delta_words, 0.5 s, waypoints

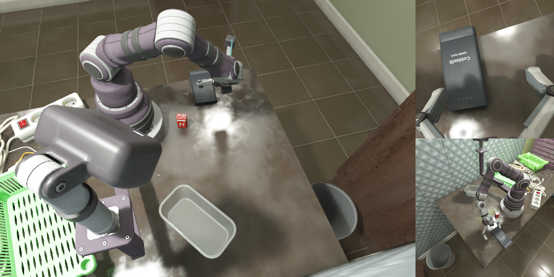R 31 556 532, -12 79 60, 98 0 21, 92. Camera 1363, 0 85 53, 100 0 0

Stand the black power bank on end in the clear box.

R left 30 down 40 away 2 cw 1
